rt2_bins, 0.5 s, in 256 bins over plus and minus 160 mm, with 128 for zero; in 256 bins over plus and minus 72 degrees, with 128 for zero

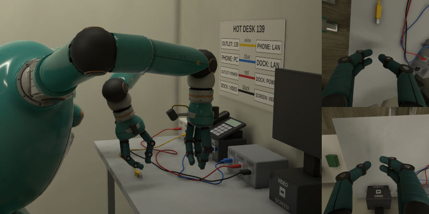R 417 -418 154, -1 0 -100, -2 100 0, 19, tips 0 -18 145, 12 17 147, -12 17 147. L 345 -142 81, 35 5 -93, 92 18 36, 13, tips 0 15 146, 12 -15 147, -12 -14 146. Base. Camera 14 -1451 471, 28 95 -17, 96 -28 0

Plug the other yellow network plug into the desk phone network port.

0 128 128 128 128 128 128 216 128 128 128 128 128 128 128 128 128 128 128 128 128 128 128 229 128 128 128 128 128 128 128 128 128 120 175 128
